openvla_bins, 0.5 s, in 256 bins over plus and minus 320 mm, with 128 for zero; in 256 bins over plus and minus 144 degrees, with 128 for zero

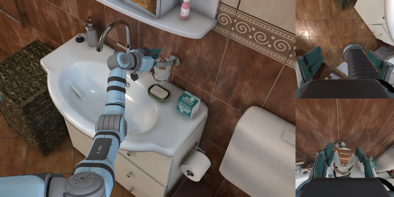R 58 -159 1206, 69 -15 71, 64 57 -51, 64. L -624 6 1145, -2 63 78, 99 -7 9, 120. Camera 1069, 2 -63 -78

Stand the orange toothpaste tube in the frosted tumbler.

121 130 121 128 128 128 153 128 128 128 128 128 128 255
